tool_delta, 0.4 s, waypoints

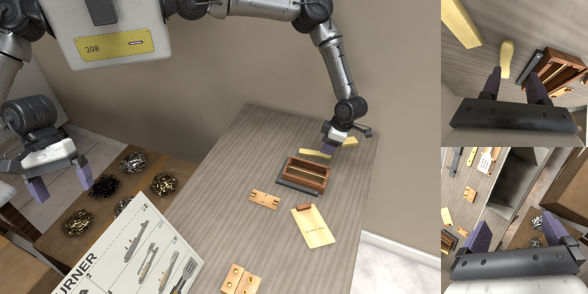R -377 474 380, 21 87 -45, -97 12 -21, 94. L 338 723 729, -21 97 8, -34 0 -94, 48. Base. Camera 811, -5 69 72, 100 7 0

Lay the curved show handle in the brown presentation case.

R500500500500500500500 L510478507499495497500 B500500500
